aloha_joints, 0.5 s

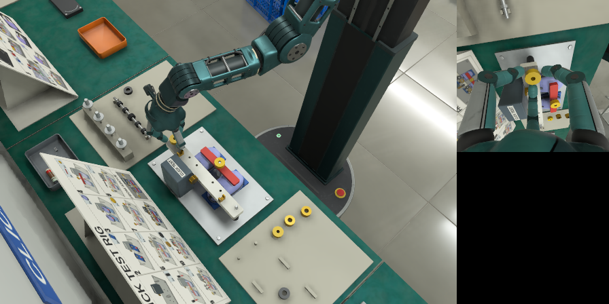R joints 15 19 74 -14 -62 -154, 510 -131 96, -8 6 -99, -79 60 10, 35, tips 0 -26 152, 22 13 153, -22 13 153. Torso joints 838. Base. Camera 810 405 1051, -35 -37 -86, -76 65 3
[0.256, 0.327, 1.295, -0.246, -1.076, -2.693, 0.23, 0.000, -0.026, 0.152, 0.022, 0.013, 0.153, -0.022, 0.013, 0.153, 0.838, 0.000, 0.000, 0.000]

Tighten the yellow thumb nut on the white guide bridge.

[0.231, 0.347, 1.265, -0.386, -1.151, -2.408, 0.08, 0.000, -0.018, 0.153, 0.015, 0.008, 0.153, -0.019, 0.011, 0.152, 0.838, 0.000, 0.000, 0.000]
